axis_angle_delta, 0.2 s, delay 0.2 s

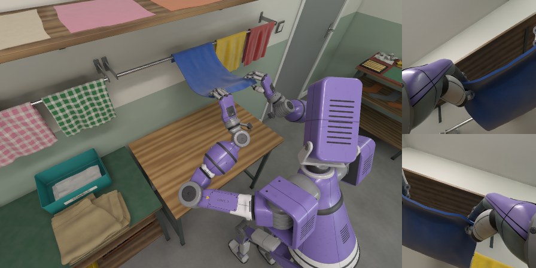R 543 -89 531, 92 38 -8, 8 0 100, 0, tips 15 48 120, 20 59 126, 5 57 125, -12 51 121. L 542 95 531, 99 -6 -8, -8 0 -100, 0, tips 19 -48 121, 21 -60 126, 5 -51 123, -13 -51 122. Base. Camera 28 558 1052, 52 -40 -75, -58 -81 2

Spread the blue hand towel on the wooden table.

right position: 0.1 0.0 0.0; rotation: -0.19 0.98 0.03 0.1; thumb: 0.5 2.4 -1.4; index: 0.0 -2.4 -1.1; middle: 0.0 -1.1 -0.5; ring: 0.0 0.0 0.0
left position: 0.1 0.0 0.0; rotation: 0.01 0.98 0.19 0.1; thumb: 0.1 -2.6 -1.5; index: -0.1 2.5 -1.1; middle: 0.0 0.6 -0.3; ring: 0.0 0.0 0.0
base: -9.2 0.0 0.1
